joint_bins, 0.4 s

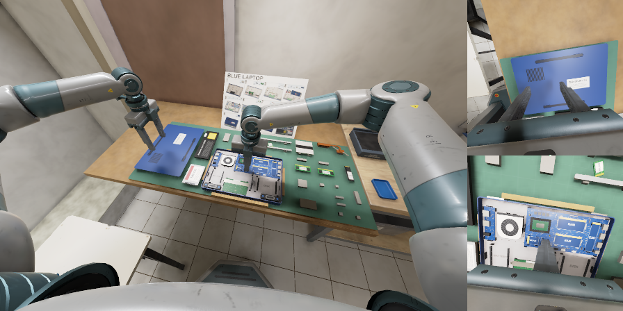R joints 92 18 -106 104 -93 74 -85, 545 -20 41, 0 0 -100, -14 -99 0, 0. L joints 93 57 -97 99 -89 86 -56, 606 382 119, 0 0 -100, 99 -15 0, 76. Torso joints 728. Base. Camera 134 8 600, 65 5 -76, 8 -100 0

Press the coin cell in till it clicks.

123 127 126 124 124 125 126 0 127 127 128 125 128 128 126 152 128 128 128 128
